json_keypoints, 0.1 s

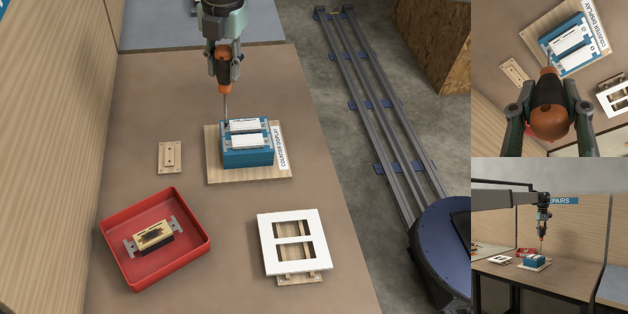R 901 -33 220, 1 3 -100, -87 50 1, 32. Base. Camera 944 572 700, -7 -63 -77, -99 11 0
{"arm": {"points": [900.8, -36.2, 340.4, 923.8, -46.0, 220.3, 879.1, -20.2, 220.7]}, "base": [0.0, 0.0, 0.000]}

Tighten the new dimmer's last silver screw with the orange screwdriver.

{"arm": {"points": [899.7, -35.5, 343.4, 914.4, -49.8, 223.3, 888.7, -16.2, 223.6]}}
